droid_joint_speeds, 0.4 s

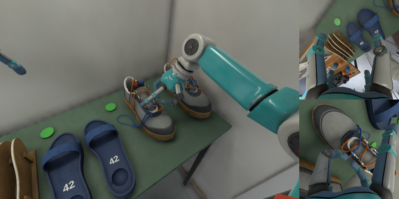R joints 5 8 9 93 31 -85 -13, 419 -294 100, 26 37 -89, 95 5 30, 12, tips 0 -13 111, 95 0 110, 0 12 111, -94 0 111. L joints 74 30 -69 84 -101 89 -23, 480 88 312, 0 0 -100, 0 -100 0, 126, tips 0 73 123, 73 0 123, 0 -73 123, -73 0 123. Torso joints 665. Base. Head -36 44. Camera 142 -48 463, 58 -42 -70, -59 -81 0

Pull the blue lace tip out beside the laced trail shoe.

[0.01, -0.02, -0.02, -0.09, -0.02, 0.08, -0.02, 0.90, 0.000, 0.000, 0.000, 0.000, 0.000, 0.000, 0.000, 0.000, 0.000, 0.000, 0.000, 0.000, 0.00, 0.00, 0.00, 0.00, 0.00, 0.00, 0.00, 0.00, 0.000, 0.000, 0.000, 0.000, 0.000, 0.000, 0.000, 0.000, 0.000, 0.000, 0.000, 0.000, 0.000, 0.000, 0.000, 0.000, 0.00, 0.00]
